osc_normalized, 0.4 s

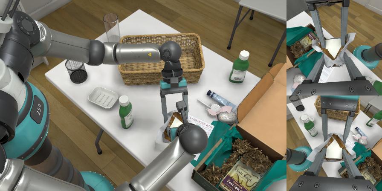R 448 56 216, -5 59 -81, 100 8 0, 53. L 445 99 202, 5 -59 -81, -100 -8 0, 56. Camera 352 -402 1029, -1 59 -80, 100 -4 -4

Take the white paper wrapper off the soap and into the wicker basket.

[0.000, 0.000, 0.000, 0.000, 0.000, 0.000, -0.09, 0.000, 0.059, -0.024, 0.213, 0.020, 0.004, -0.37]
